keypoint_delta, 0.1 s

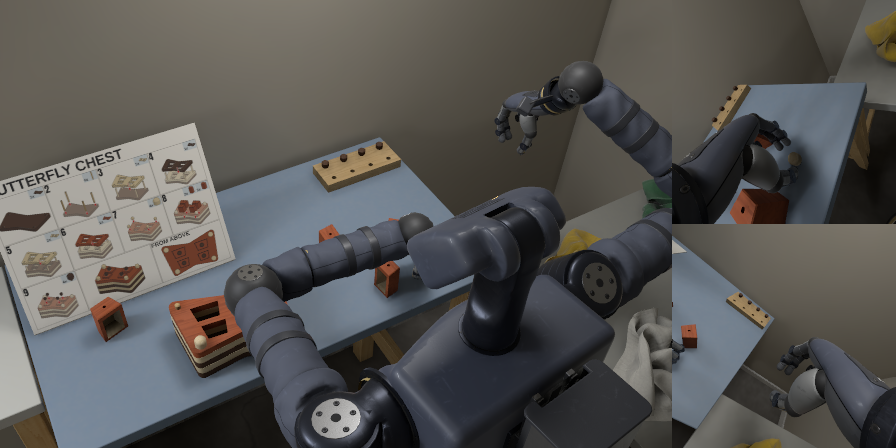R 359 895 1133, 0 100 0, -50 0 87, 32, tips 15 23 124, 23 70 126, 6 71 125, -10 40 66, -22 39 60. L 178 1112 1000, 0 100 0, -16 0 -99, 34, tips 15 -22 125, 23 -71 125, 6 -72 125, -10 -40 66, -21 -39 60. Base. Camera 1147, 1 71 71, 100 -1 0

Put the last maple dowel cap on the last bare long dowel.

R500500500i500501500r500500500l500500499 L500513500499500496501500505t500500500i500500500m500500500r500500500l500500500 B500500500
